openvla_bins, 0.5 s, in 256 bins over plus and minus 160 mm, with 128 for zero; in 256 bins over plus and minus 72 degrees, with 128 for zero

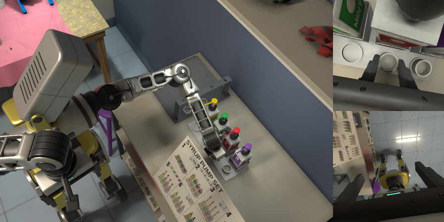R -219 182 722, -4 53 84, -78 51 -36, 110. L 234 190 1381, 26 37 89, 48 75 -45, 39. Base. Camera 1302, 4 -53 -84

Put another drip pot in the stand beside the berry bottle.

128 128 128 128 128 128 255 127 131 134 127 128 128 67 128 128 128
